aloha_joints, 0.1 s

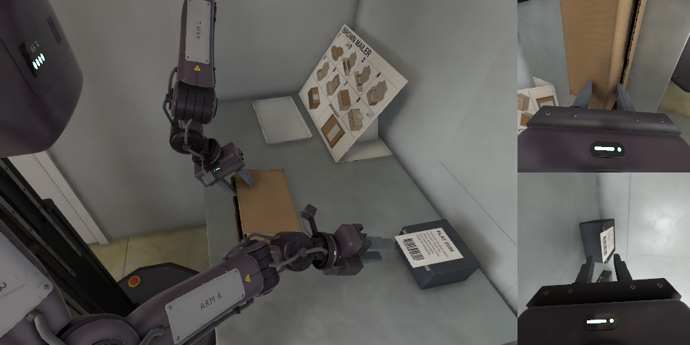R joints 26 32 -67 72 33 -22 -36, 649 -195 900, 94 1 -34, 34 0 94, 36. L joints 82 12 -129 108 -53 -49 91, 394 48 893, 49 -1 -87, -87 3 -49, 43. Torso joints 870. Base. Camera 353 -466 1456, 12 70 -71, 98 -19 -2
[1.430, 0.214, -2.256, 1.893, -0.929, -0.857, 1.588, 0.39, 0.449, 0.562, -1.178, 1.253, 0.572, -0.379, -0.629, 0.33, 0.870, 0.000, 0.000, 0.000]

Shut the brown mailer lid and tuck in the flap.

[1.453, 0.250, -2.207, 1.869, -0.940, -0.662, 1.527, 0.46, 0.448, 0.562, -1.177, 1.254, 0.571, -0.379, -0.627, 0.33, 0.870, 0.000, 0.000, 0.000]
